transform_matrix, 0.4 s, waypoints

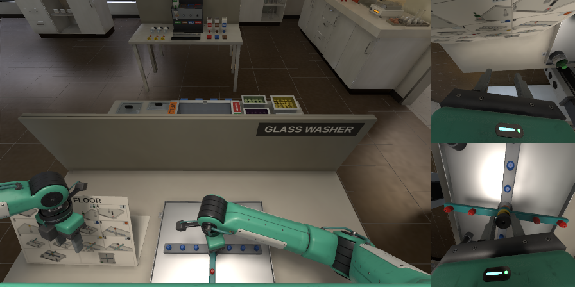R 330 14 142, -9 2 -100, 96 28 -8, 33. L 298 429 239, -33 10 -94, -31 -95 0, 53. Base. Head 0 48. Camera 132 4 867, 67 0 -74, 0 -100 0
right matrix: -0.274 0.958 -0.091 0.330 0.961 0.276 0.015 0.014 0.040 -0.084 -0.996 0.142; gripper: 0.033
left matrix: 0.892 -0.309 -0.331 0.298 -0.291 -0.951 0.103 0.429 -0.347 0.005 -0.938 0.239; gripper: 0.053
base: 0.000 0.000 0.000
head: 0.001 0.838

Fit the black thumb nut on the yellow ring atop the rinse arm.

right matrix: -0.272 0.958 -0.085 0.330 0.962 0.274 0.008 0.012 0.031 -0.080 -0.996 0.142; gripper: 0.044
left matrix: 0.892 -0.309 -0.331 0.299 -0.291 -0.951 0.103 0.428 -0.347 0.005 -0.938 0.239
